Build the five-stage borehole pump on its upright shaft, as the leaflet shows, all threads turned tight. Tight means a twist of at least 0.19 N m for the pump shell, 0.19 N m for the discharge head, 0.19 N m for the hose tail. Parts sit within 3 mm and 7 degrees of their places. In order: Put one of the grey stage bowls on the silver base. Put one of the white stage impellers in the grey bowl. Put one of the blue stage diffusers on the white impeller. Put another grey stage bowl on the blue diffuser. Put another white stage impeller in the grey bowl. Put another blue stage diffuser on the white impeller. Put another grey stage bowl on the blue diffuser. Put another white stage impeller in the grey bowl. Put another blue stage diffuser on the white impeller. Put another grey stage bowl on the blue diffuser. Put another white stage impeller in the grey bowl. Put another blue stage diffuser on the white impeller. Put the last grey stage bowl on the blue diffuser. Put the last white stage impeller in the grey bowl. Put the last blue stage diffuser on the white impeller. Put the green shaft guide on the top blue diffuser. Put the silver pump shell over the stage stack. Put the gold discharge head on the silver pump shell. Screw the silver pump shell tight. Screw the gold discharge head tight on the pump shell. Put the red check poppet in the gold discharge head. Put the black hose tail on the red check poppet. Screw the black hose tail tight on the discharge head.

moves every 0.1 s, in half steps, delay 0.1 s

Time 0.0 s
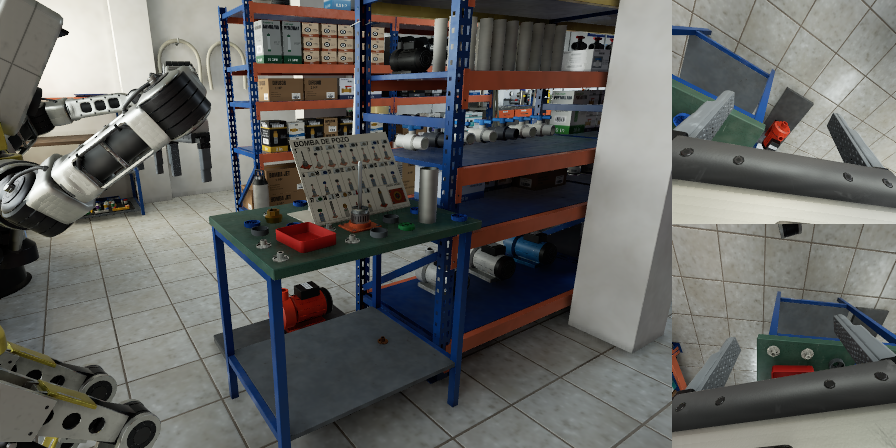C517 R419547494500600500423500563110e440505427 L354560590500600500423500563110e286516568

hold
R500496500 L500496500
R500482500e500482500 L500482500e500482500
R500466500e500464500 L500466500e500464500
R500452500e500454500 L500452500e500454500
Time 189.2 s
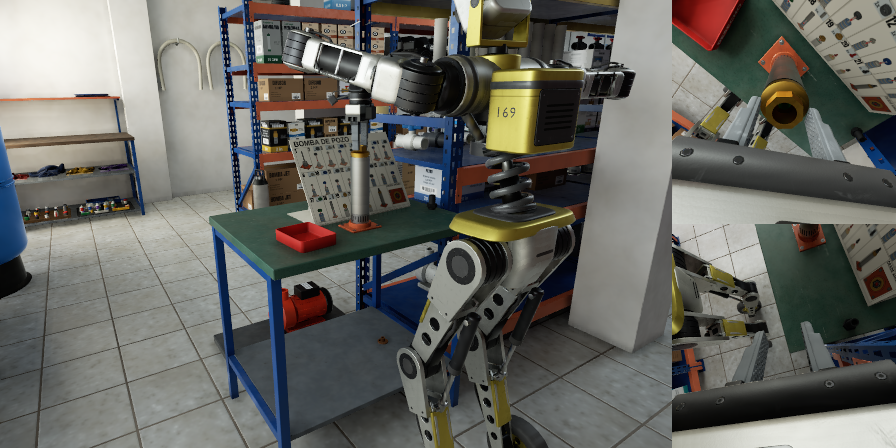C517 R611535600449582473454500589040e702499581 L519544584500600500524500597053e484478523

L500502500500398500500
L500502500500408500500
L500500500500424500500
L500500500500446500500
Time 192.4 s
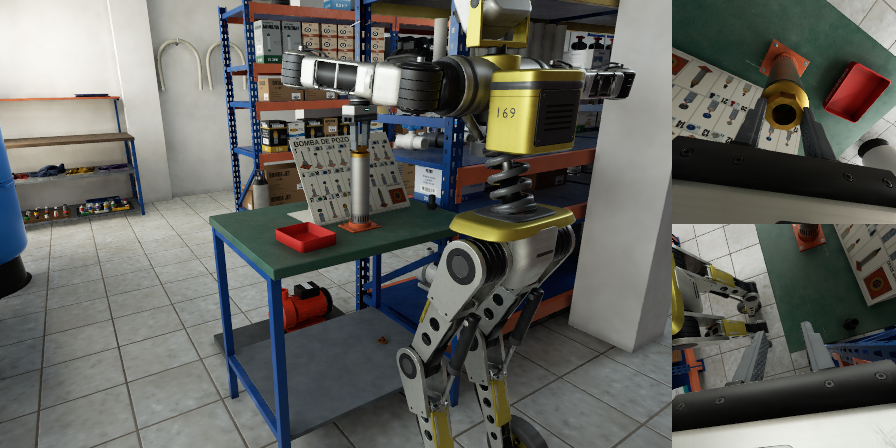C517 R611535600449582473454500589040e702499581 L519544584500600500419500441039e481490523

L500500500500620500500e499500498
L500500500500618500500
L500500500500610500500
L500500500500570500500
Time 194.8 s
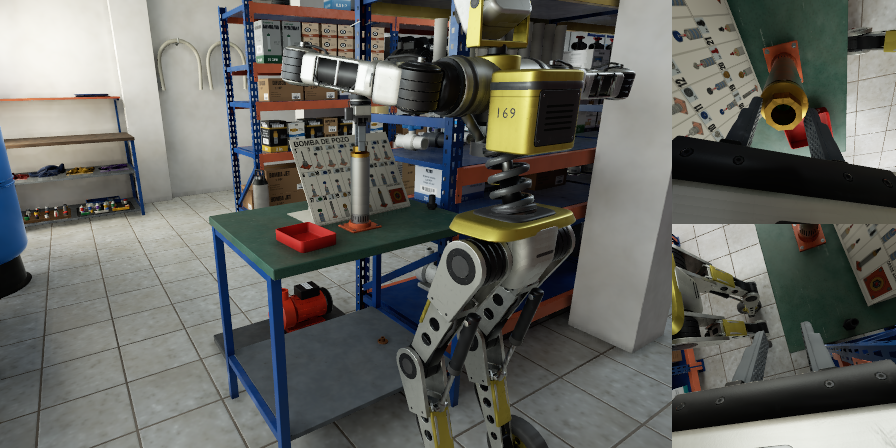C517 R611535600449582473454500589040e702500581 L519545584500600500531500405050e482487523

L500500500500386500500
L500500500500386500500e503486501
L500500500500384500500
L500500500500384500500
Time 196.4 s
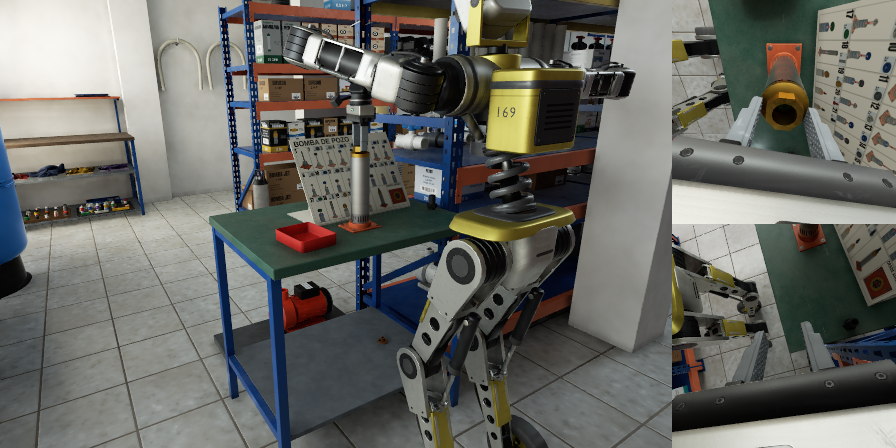C517 R611535600449582473454500589040e702499581 L519545584500600500459500591050e484477523

hold
hold
hold
L500500500500508500500
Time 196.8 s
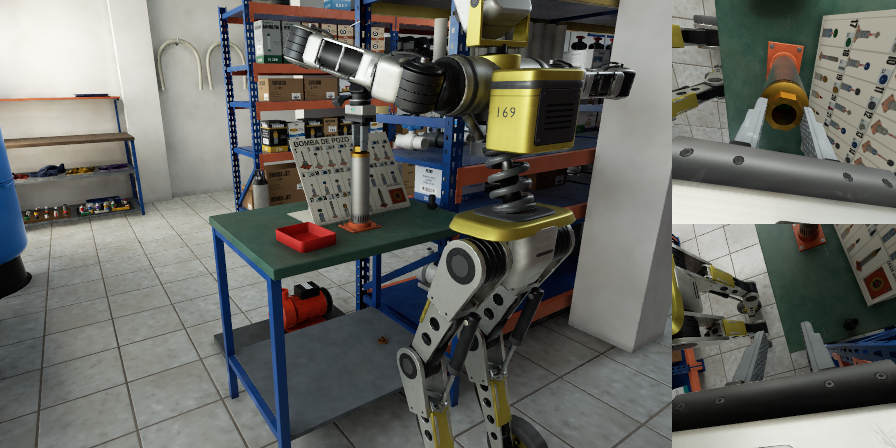C517 R611535600449582473454500589040e702499581 L519545584500600500457500590039e484477523

L500500500500548500500e500500500
L500500500500592500500
L500500500500612500500
L500500500500616500500
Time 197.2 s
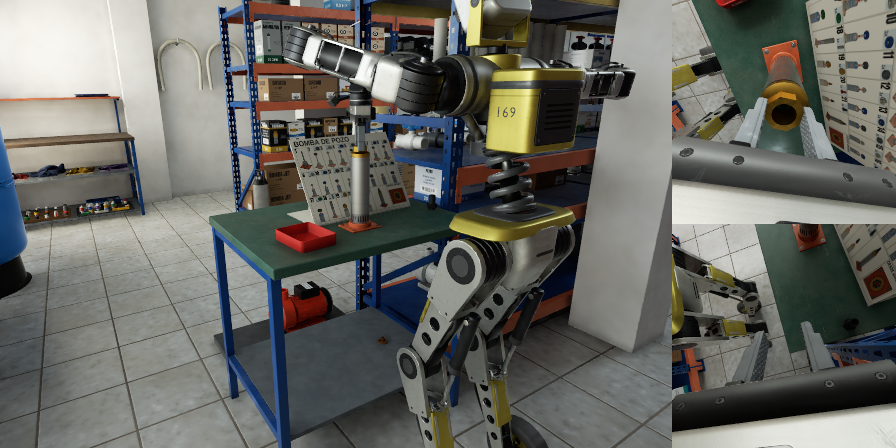C517 R611535600449582473454500589040e702499581 L519545584500600500510500599039e484478523

L502500499500616500500
L502500499500616500500
L500500500500616500500
L500500500500616500500e497508499
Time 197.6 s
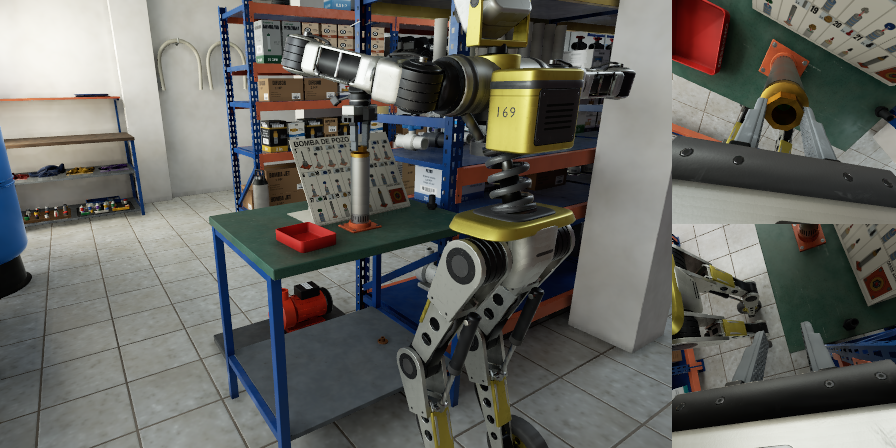C517 R610535600449582473454500589040e702499581 L519545584500600500582500558039e483482523

L500500500500616500500
L500500500500616500500
L500500500500616500500
L500500500500618500500
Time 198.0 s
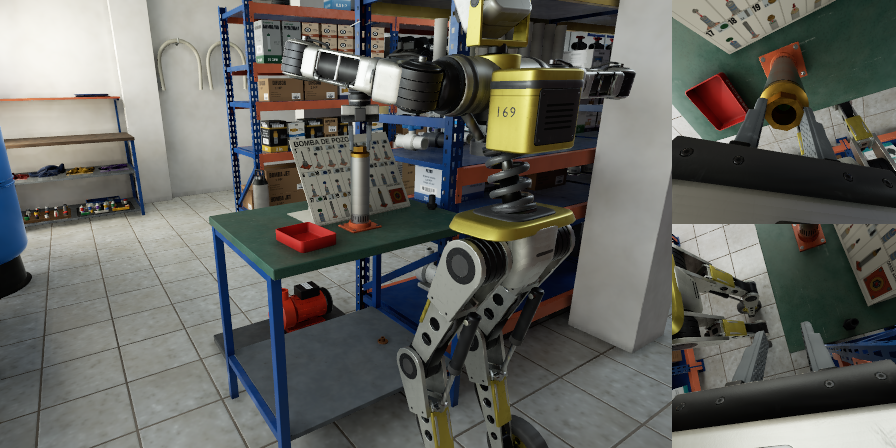C517 R611535600449582473454500589040e702499581 L519545584500600500597500477039e482484523

L500500500500618500500
L500500500500616500500e499504498
L500500500500616500500
L500500500500616500500
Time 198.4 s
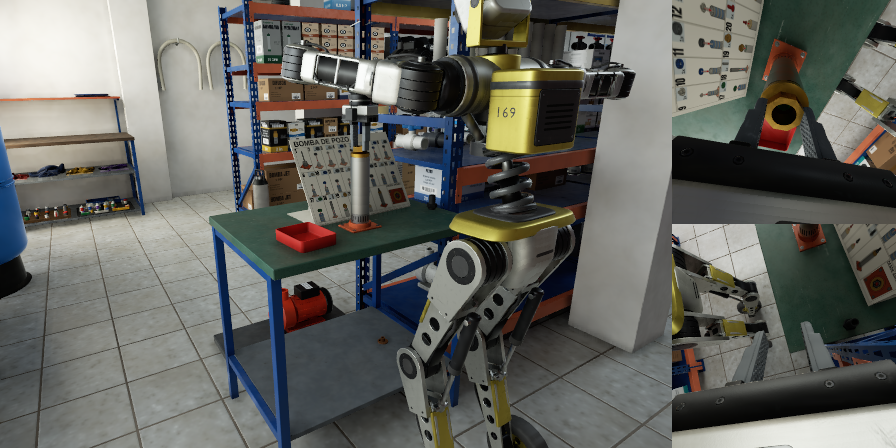C517 R611535600449582473454500589040e702500581 L519545584500600500546500411039e482486523

L500500500500616500500
L500500500500616500500
L500500500500618500500
L500500500500618500500e498500497
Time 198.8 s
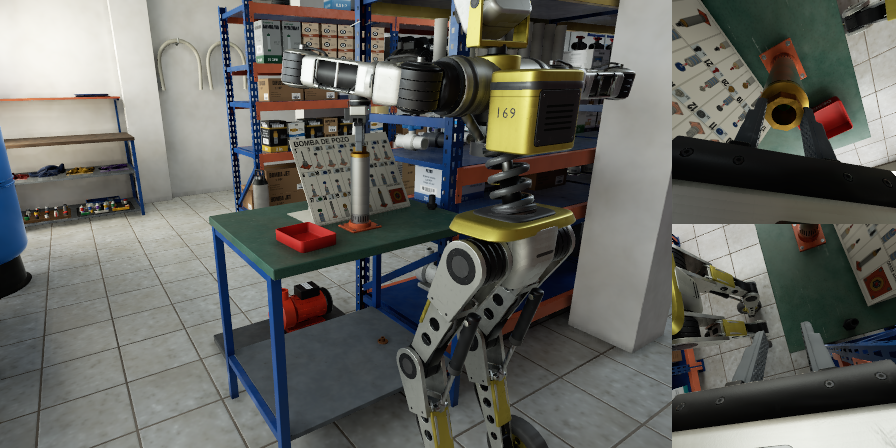C517 R611535600449582473454500589040e702500581 L519545584500600500463500407039e481489523

L500500500500616500500
L500500500500616500500
L500500500502616499500
L500500500500616500500
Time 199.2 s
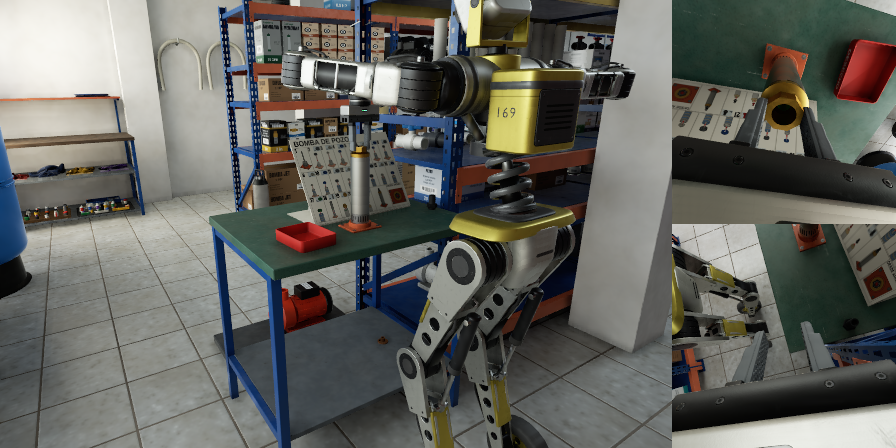C517 R611535600449582473454500589040e702499581 L519545584500600500406500466039e481490523

L500500500500616500500
L500500500500610500500
L500500500500570500500
L500500500500526500500
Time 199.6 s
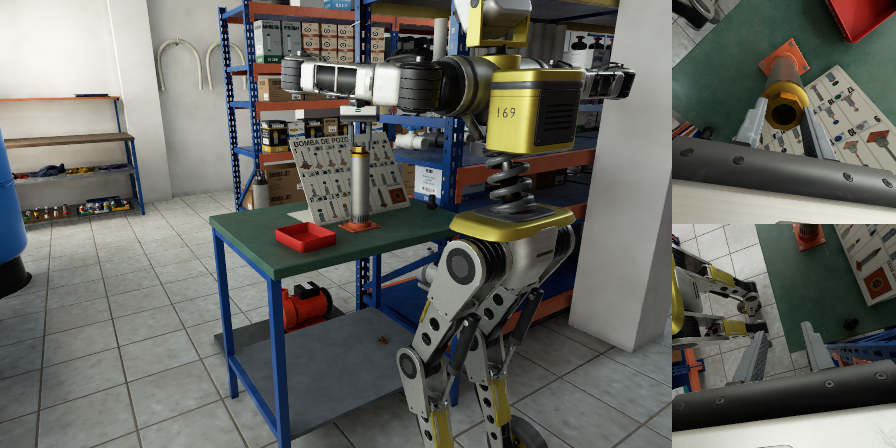C517 R611535600449582473454500589040e702499581 L519545584500600500407500537039e481492523

hold
hold
L500500500500500500511
hold
hold
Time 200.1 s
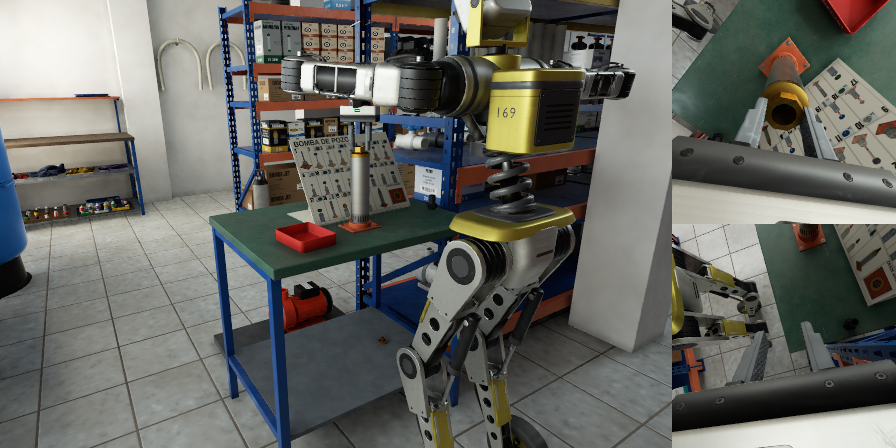C517 R611535600449582473454500589040e702499581 L519545584500600500408500538050e481492523

hold
L500500500500492500500
L500500500500454500500e499488496
L500500500500410500500
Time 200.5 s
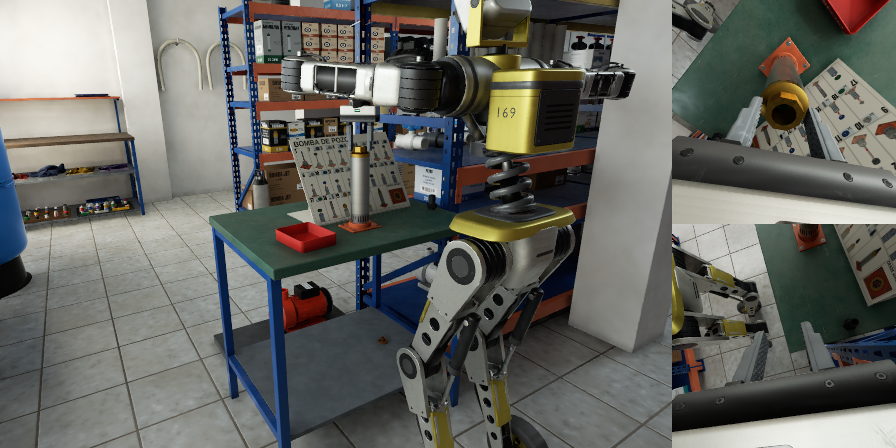C517 R611535600449582473454500589040e702500581 L519545584500600500406500533050e481491523

L502500499500390500500
L502500499500386500500
L500500500500384500500
L500500500500384500500
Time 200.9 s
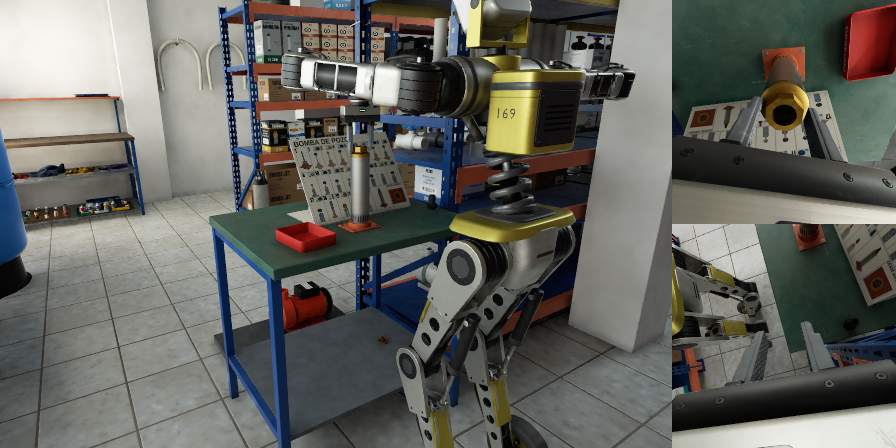C517 R611535600449582473454500589040e702500581 L519545584500600500410500456050e481490523

L500500500500384500500
L500500500502384499500e499486496
L500500500502384499500
L500500500500386500500
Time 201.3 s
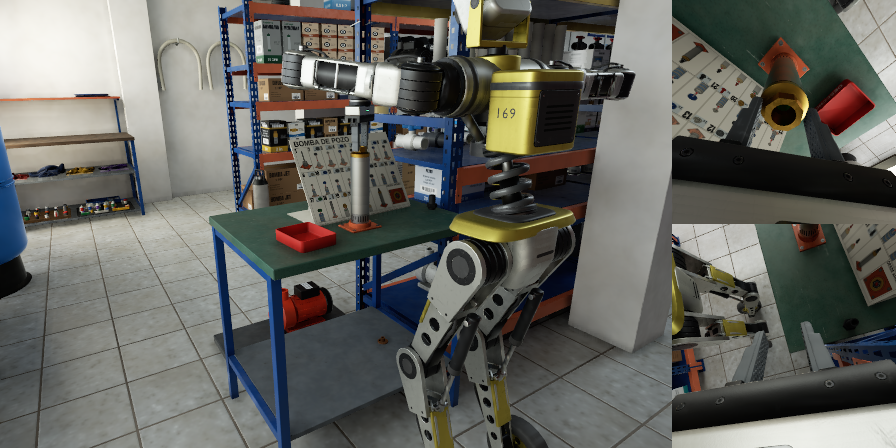C517 R610535600449582473454500589040e702499581 L519545584500600500474500403050e481487523

L500500500499386498500
L500500500499384498500
L500500500500384500500
L500500500500384500500e503488501
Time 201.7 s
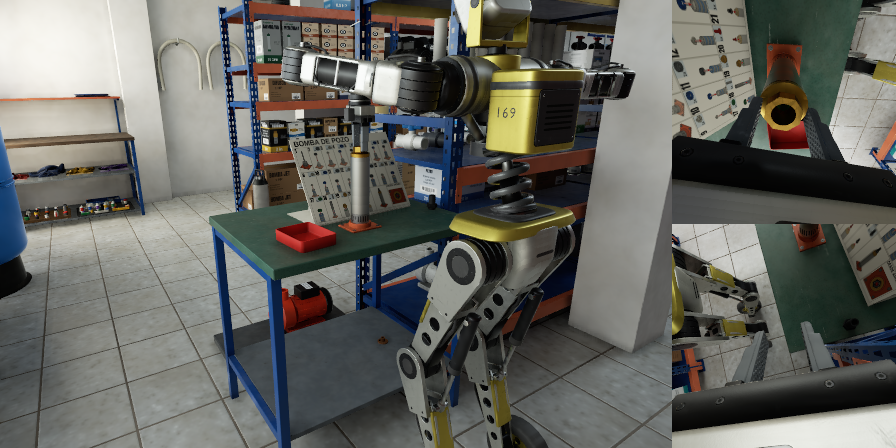C517 R611535600449582473454500589040e702499581 L519545584500600500555500417050e482486523

L500500500500386500500
L500500500500386500500
L500500500500384500500
L500498500500384500500e504482499
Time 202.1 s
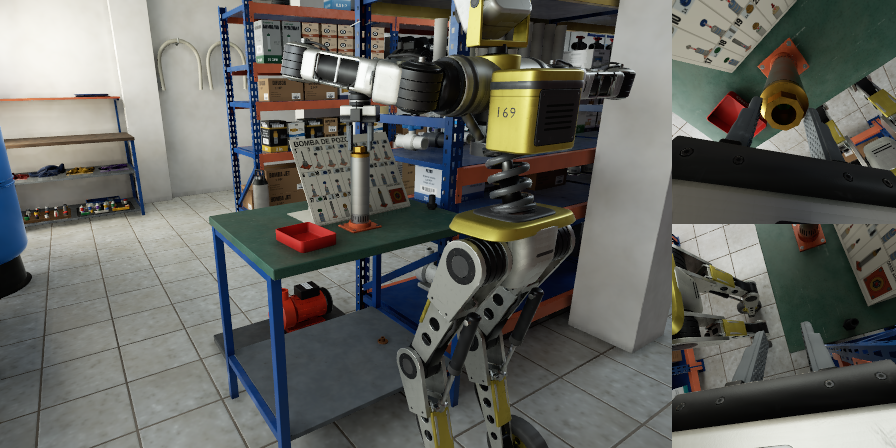C517 R611535600449582473454500589040e702499581 L519545584500600500599500486050e482484523

L500500500500384500500
L500500500500386500500
L500500500500386500500
L500500500500384500500
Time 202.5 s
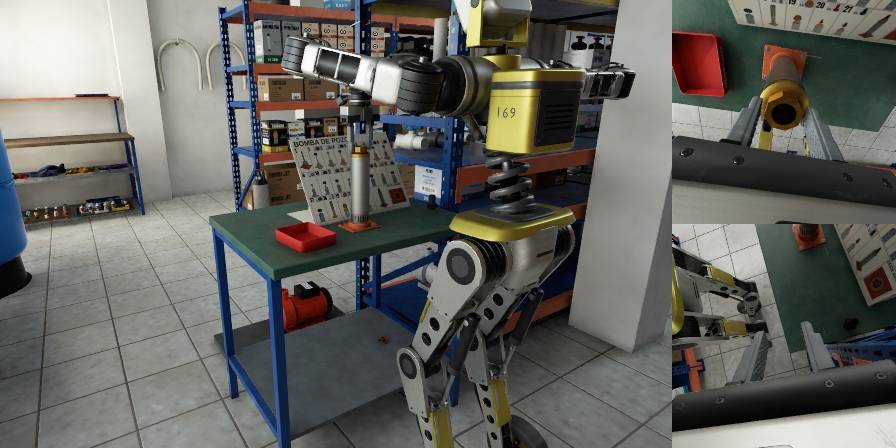C517 R611535600449582473454500589040e702499581 L519545584500600500576500565050e483481523

L500500500500384500500e506484501
L500500500500384500500
L500500500500384500500
L500500500499392498500
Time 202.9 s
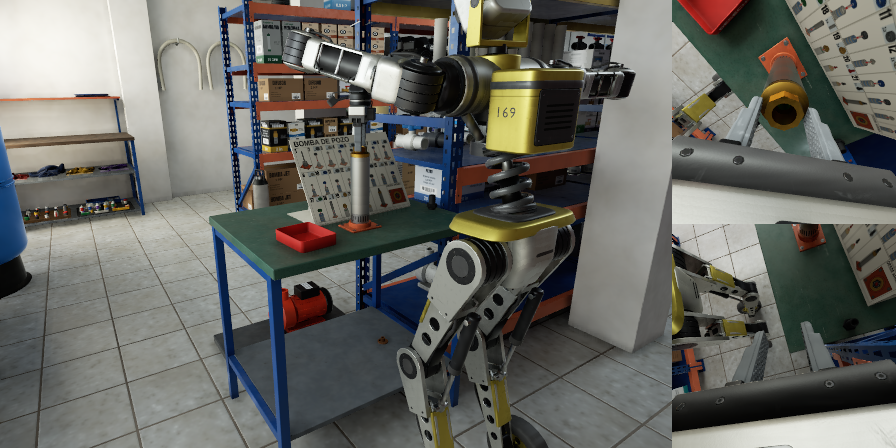C517 R611535600449582474454500589040e702499581 L519545584500600500502500600050e484478523

L500500500499432498500
L500500500500474500485
hold
hold
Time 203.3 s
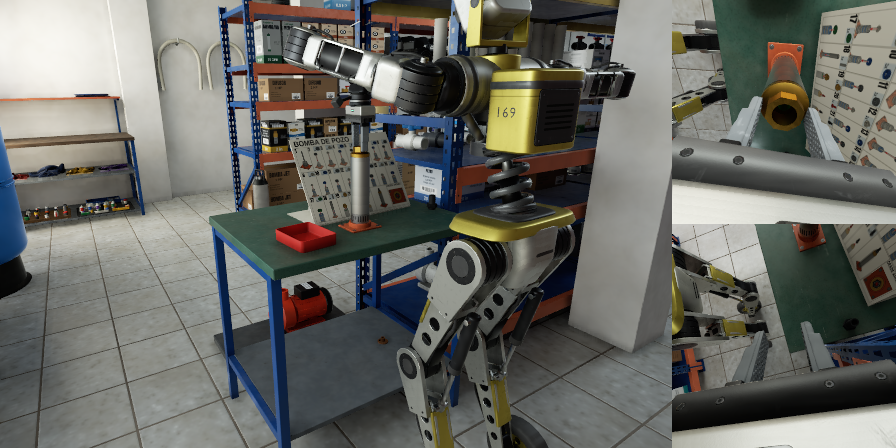C517 R611535600449582473454500589040e702499581 L519545584500600500461500592050e484477523

hold
hold
hold
hold
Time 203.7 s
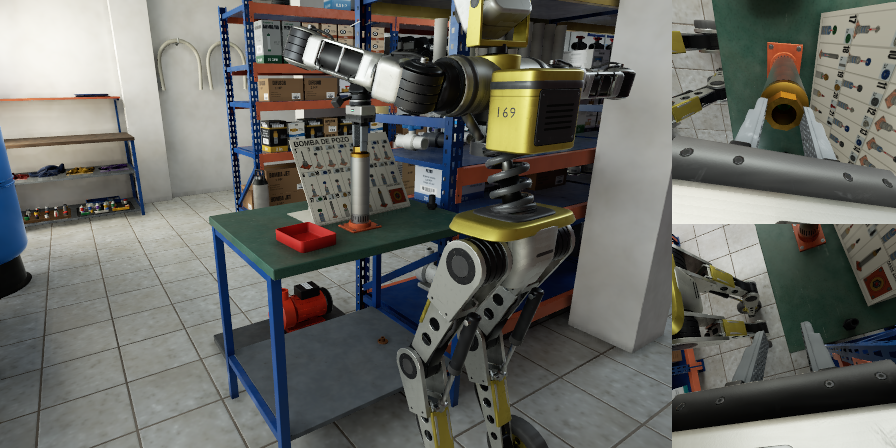C517 R611535600449582473454500589040e702499581 L519545584500600500461500592039e484477523

hold
L500500500500508500500
L500500500500548500500
L500500500500590500500e497506499
L500500500500610500500
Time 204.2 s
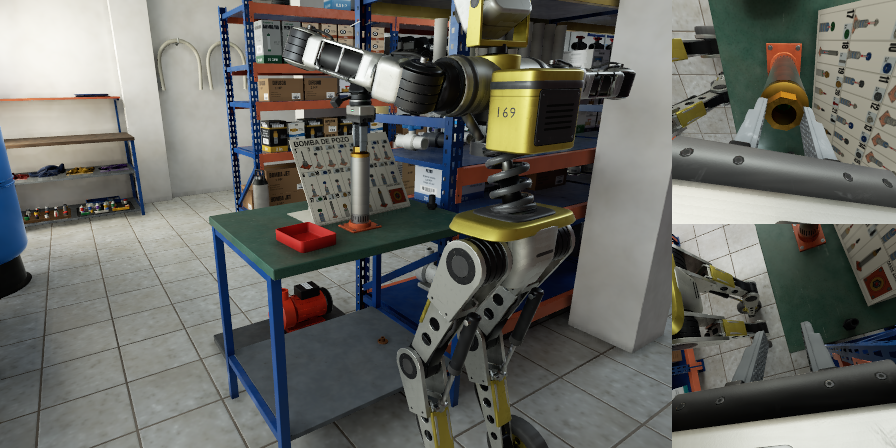C517 R611535600449582473454500589040e702499581 L519545584500600500484500599039e484478523

L500500500500614500500
L500500500500616500500
L500500500500616500500
L500500500500616500500
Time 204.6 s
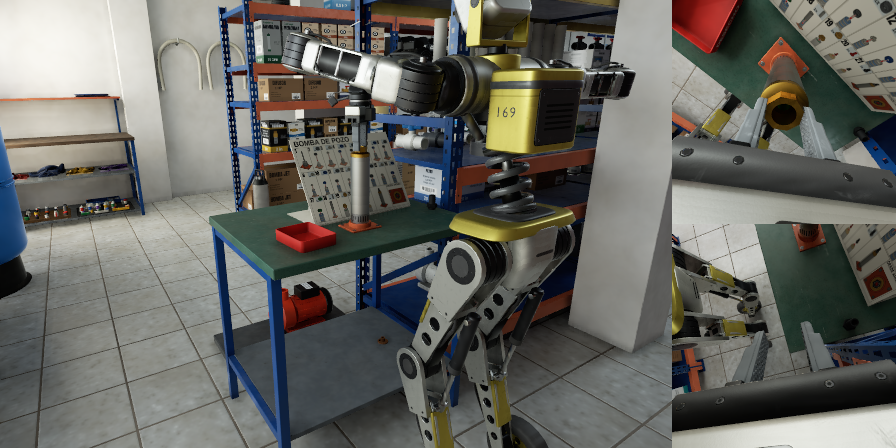C517 R610535600449582473454500589040e702499581 L519545584500600500563500578039e483481523

L500500500500616500500e497508499
L500500500500616500500
L500500500500616500500
L500500500500616500500
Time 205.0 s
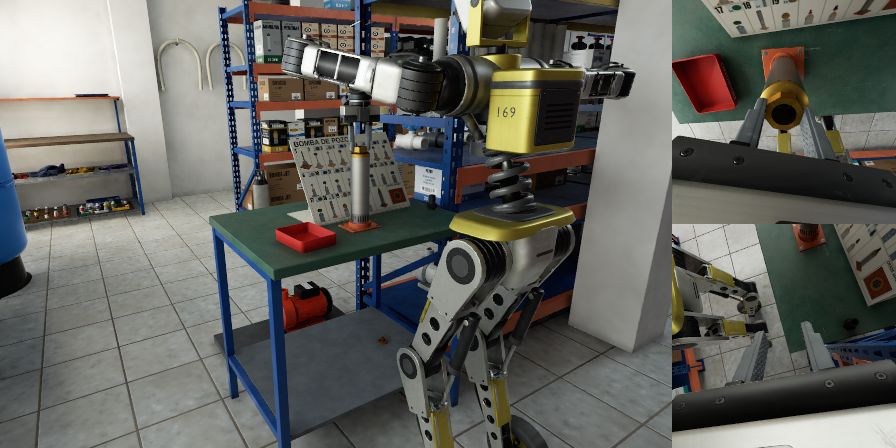C517 R611535600449582473454500589040e702499581 L519545584500600500600500504039e482484523

L500500500500616500500
L500500500500614500500
L500500500500614500500e499504498
L500500500500616500500
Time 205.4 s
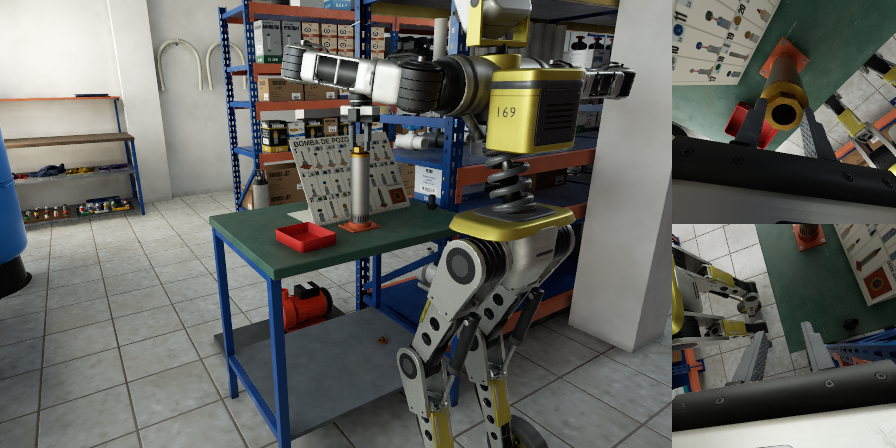C517 R611535600449582473454500589040e702499581 L519545584500600500570500428039e482486523

L500500500500616500500
L500500500500616500500
L500500500500616500500
L500500500500616500500e498502497
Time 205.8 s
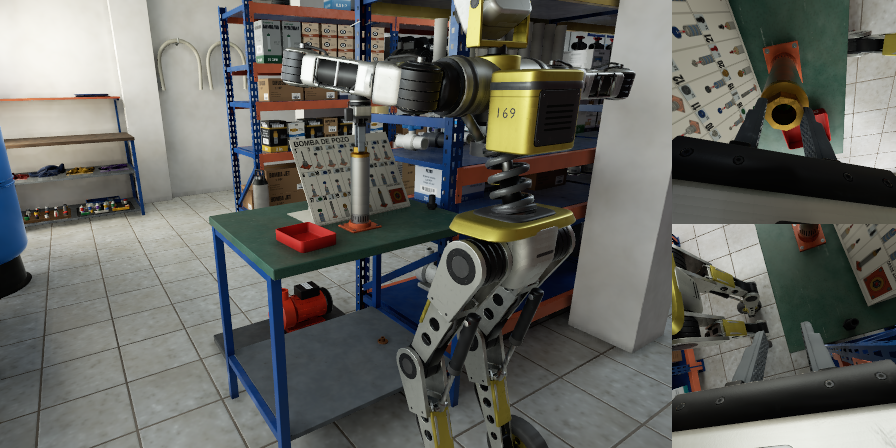C517 R611535600449582473454500589040e702500581 L519545584500600500492500400039e481488523

L500500500500616500500
L500500500500616500500
L500500500500616500500
L500500500500616500500
